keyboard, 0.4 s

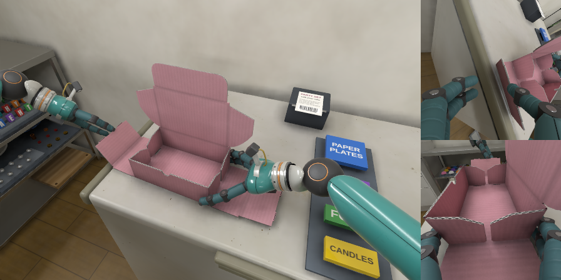R 21 457 370, -79 47 39, 44 0 90, 126, tips 0 -81 142, 12 72 147, -12 71 148. L -300 438 529, 77 64 6, 53 -59 -60, 45, tips 0 34 146, 12 -28 147, -12 -28 147. Base. Camera 1269, 0 68 74, 100 0 0

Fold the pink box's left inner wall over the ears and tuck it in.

R> x6 index 0 1 0 L> a6 r1 w5 e1 x2 thumb 0 -4 0
